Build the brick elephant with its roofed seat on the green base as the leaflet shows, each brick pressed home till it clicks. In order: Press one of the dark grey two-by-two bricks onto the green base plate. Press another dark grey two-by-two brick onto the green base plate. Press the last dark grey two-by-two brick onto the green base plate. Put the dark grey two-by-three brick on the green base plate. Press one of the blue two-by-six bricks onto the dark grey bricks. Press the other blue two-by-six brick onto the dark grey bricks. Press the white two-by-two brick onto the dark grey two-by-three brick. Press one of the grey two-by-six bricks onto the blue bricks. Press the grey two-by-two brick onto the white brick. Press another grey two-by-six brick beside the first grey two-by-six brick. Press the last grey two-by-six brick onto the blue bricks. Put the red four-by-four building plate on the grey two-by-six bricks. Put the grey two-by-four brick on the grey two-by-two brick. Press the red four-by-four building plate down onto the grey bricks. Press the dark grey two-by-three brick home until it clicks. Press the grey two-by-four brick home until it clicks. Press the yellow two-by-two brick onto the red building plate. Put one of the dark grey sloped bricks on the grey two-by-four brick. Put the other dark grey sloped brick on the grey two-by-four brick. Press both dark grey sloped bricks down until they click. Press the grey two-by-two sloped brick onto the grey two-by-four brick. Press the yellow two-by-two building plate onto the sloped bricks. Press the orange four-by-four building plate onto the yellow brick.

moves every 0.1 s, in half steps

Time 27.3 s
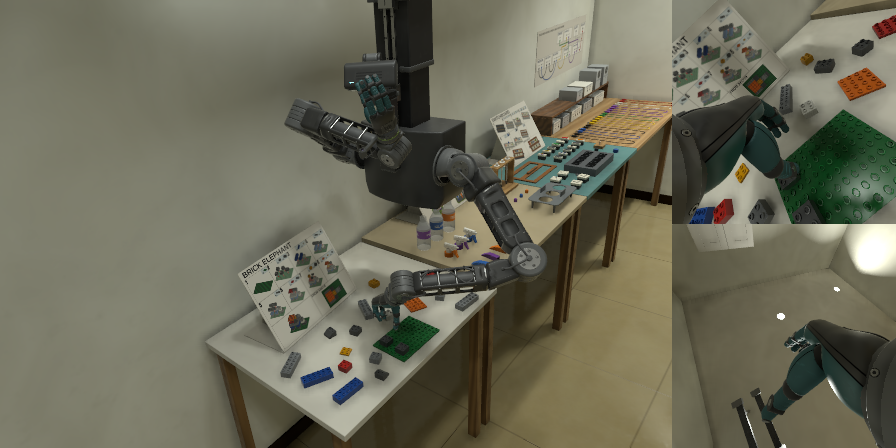C526 R512561569463409519511475404096t515488623i521606624m504606625r487607622e466596644 L517754591500600500553499415052t515487624i524420625m506420625r490460565e616695563

L543498600502560499500
L546500603500562500500
L546500603502562499500
L543500602502562499500
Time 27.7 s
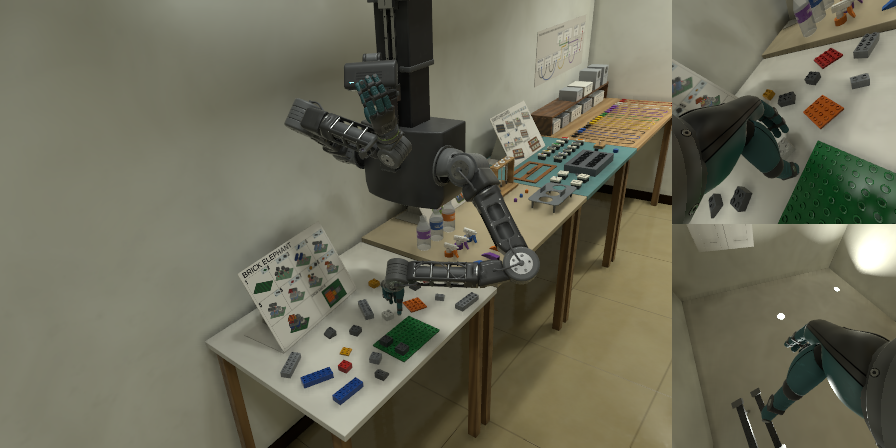C526 R512561569463409519511475404096t515488623i521606624m504606625r487607622e466596644 L526754611500600499513499401052t515487624i523420625m506420625r490460566e612698565

L543500602502562499500
L543500602500560500500
L546500603500560500500
L545500601502562499500
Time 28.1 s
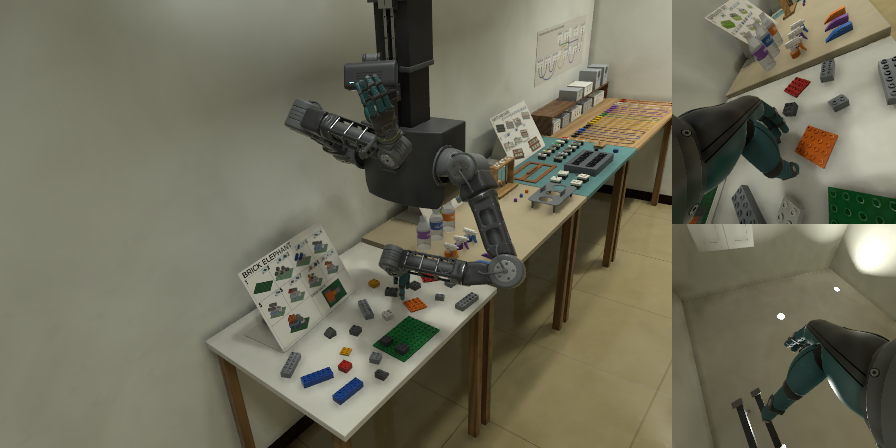C526 R512561569463409519511475404096t515488623i521606624m504606625r487607622e466596644 L535754632500600499470499405052t515487624i523420625m506420625r490460566e603705569

L543500600502562499500
L541500594502556499500
L538502585500550500500
L531508568500542500500
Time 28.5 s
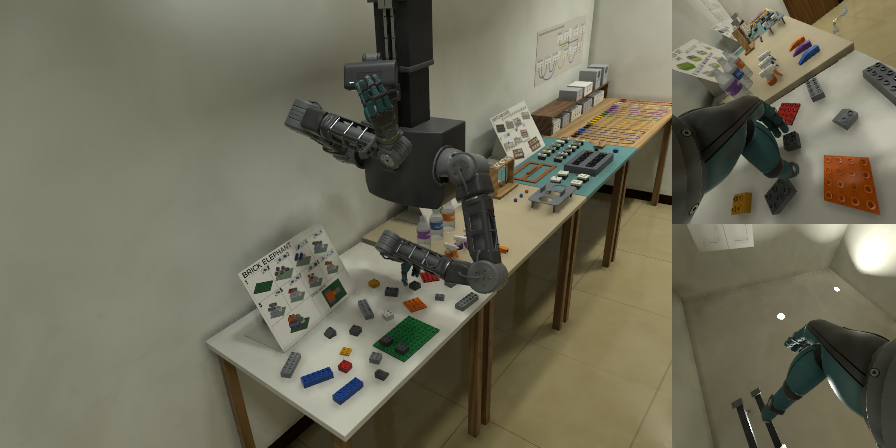C526 R512561569463409519511475404096t515488623i521606624m504606625r487607622e466596644 L543754650499600500435499424052t515487624i523420625m506420625r490460566e591712576

L522514552500532500500
L512512528501518498500
hold
hold
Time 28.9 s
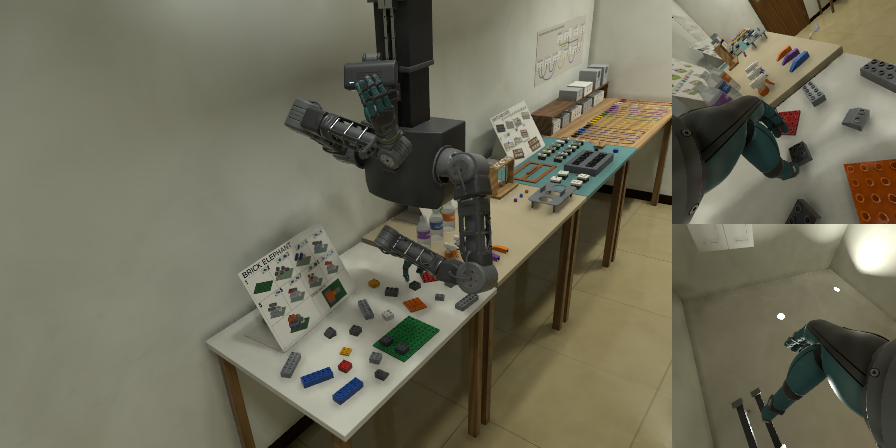C526 R512562569463409519511475404096t515488623i521606624m504606625r487607622e466596644 L546756657500600500424500435052t515487624i523420625m506420625r490460566e586714580

L500500500
hold
hold
hold
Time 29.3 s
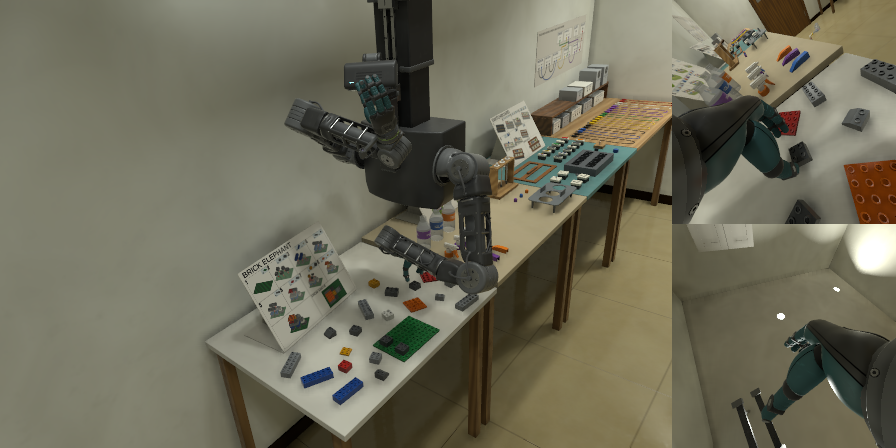C526 R512561569463409519511475404096t515488623i521606624m504606625r487607622e466596644 L546756657500600500424500434052t515487624i523420625m506420625r490460566e586714581

L499522496501502502500t500495500i500505500m500505500
L500542492501504502500
L502548491t500495500i500505500m500505500
L501534496t500496500i500505500m500505500
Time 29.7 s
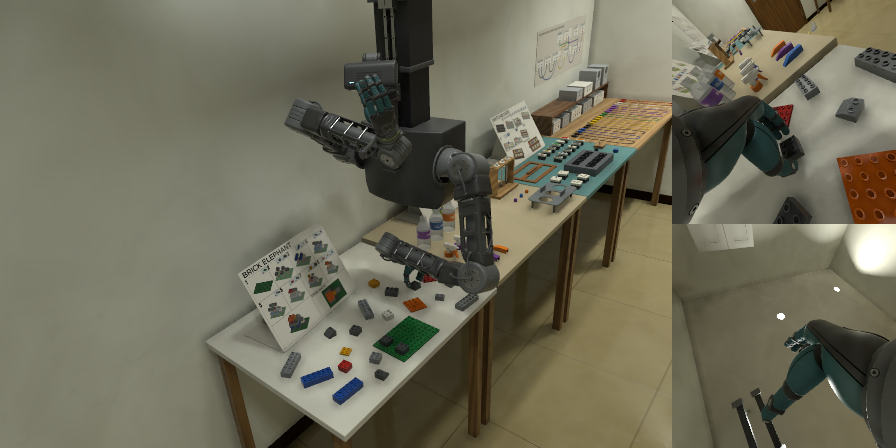C526 R512561569463409519511475404096t515488623i521606624m504606625r487607622e466596644 L546764656500600500423500436042t515482625i523425625m506425625r490460566e587714580

L500520500t500496500i500505500m500505500
Lt500496500i500505500m500505500e504504507
L500502500t500496500i500505500m500505500
Lt500495500i500505500m500505500
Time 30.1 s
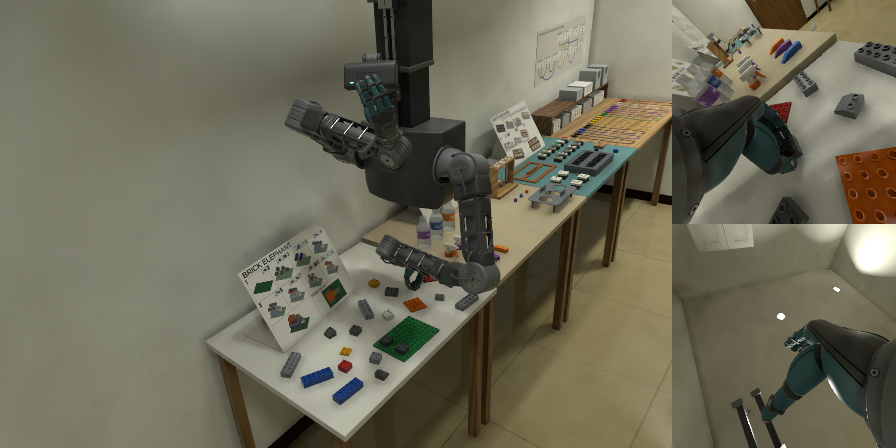C526 R512562569463409519511475404096t515488623i521606624m504606625r487607622e466596644 L546765656500600500423500436031t515477625i523432625m506431625r490460566e588715581

Lt500495500i500505500m500505500
Lt499500500i500502500m500502500
Lt500493498i500503499m500503498
L500496500t501485496i499505498m500506497r500500497
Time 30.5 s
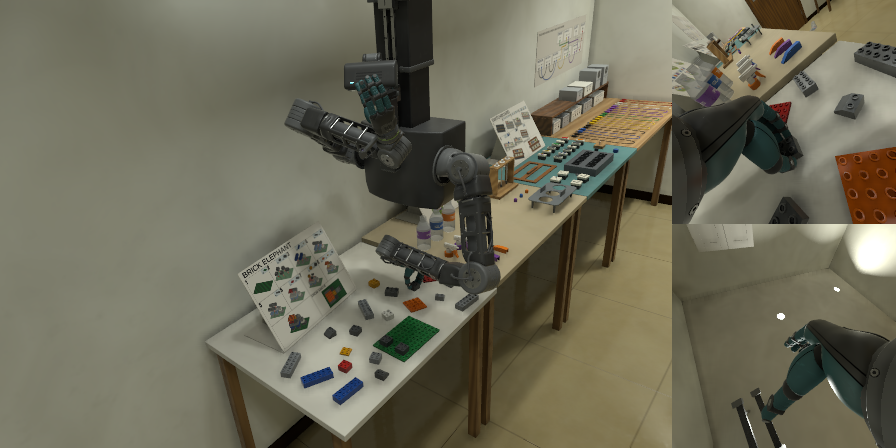C526 R512561569463409519511475404096t515488623i521606624m504606625r487607622e466596644 L546765656499600500423500436028t515477624i524434625m506433625r490460566e588715581

L499478496500494500500t502479495i499508498m500508497
L498460486500484500500t502481495i499508498r500500497
L494458460498468501500i499509498m499509497r500500497
L490466432498454499500
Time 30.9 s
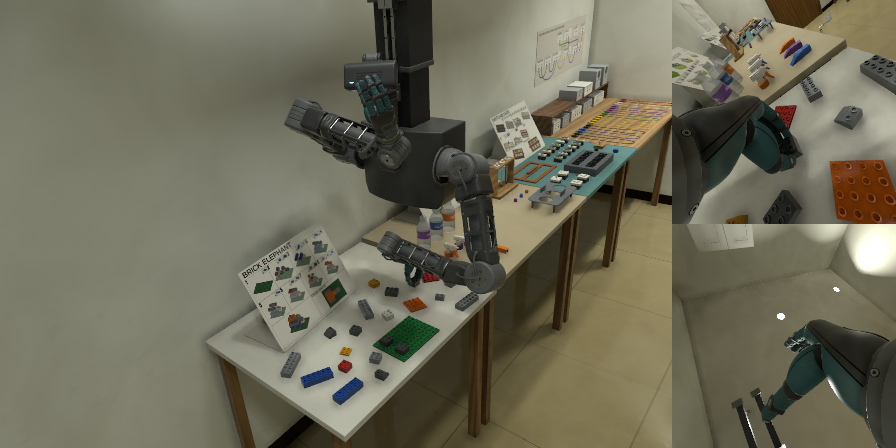C526 R512562569463409519511475404096t515488623i521606624m504606625r487607622e466596644 L545758651499600500434499425027t515474624i523433625m506433625r490460562e592713578

L486480406499442498500r500500497
L484490392500434500500
L484496386500432500500r500499497
L484498386500432500500
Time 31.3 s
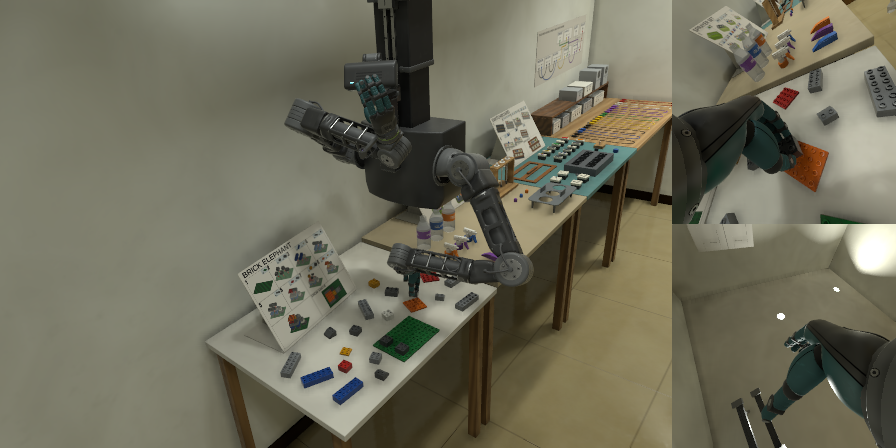C526 R512561569463409519511475404096t515488623i521606624m504606625r487607622e466596644 L542756630500600500473500404027t515475624i523433625m506433625r490459558e609702568

L483502386500430500500
L483502386498430501500i499510497r500499498
L484502386498430501500
L483500386499432502500
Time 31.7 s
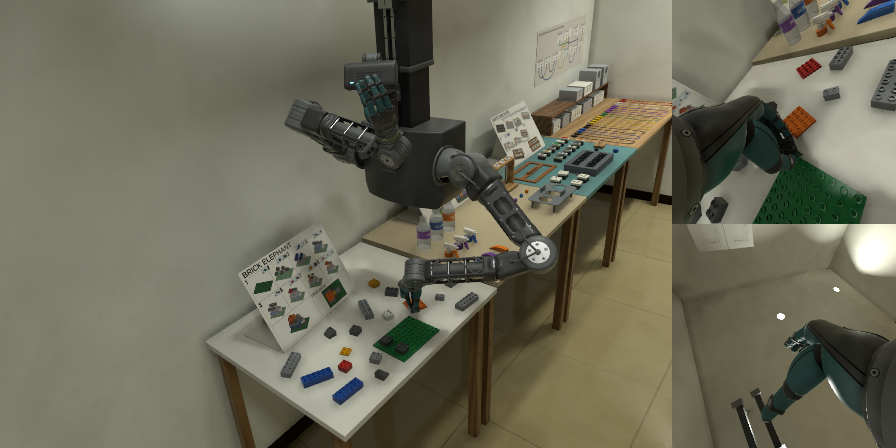C526 R512561569463409519511475404096t515488623i521606624m504606625r487607622e466596644 L539756607500600500522500402026t515475624i523433625m506433625r490458556e624689563

L483500388501432502500
L484502390500434500500
L485504400498440501500
L487508414498448501500
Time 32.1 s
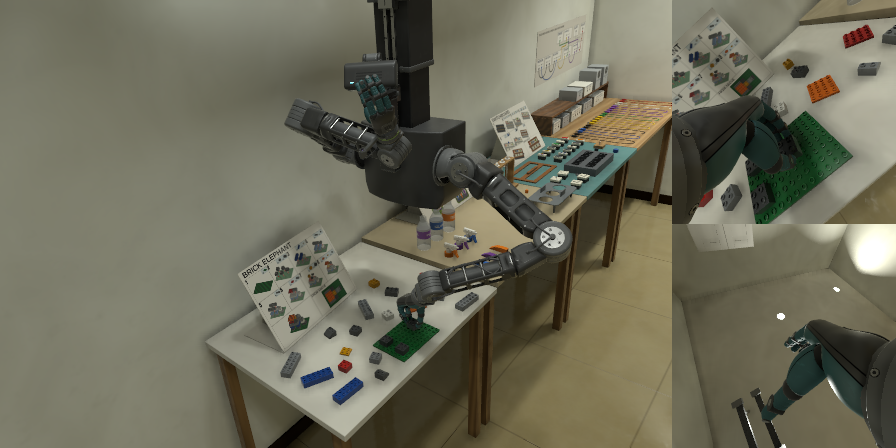C526 R512561569463409519511475404096t515488623i521606624m504606625r487607622e466596644 L536756586500600500562500421026t515475624i523433625m506433625r490458556e632679561

L491516442498462501500
L496524466500478500500
L498520486500490500500
hold
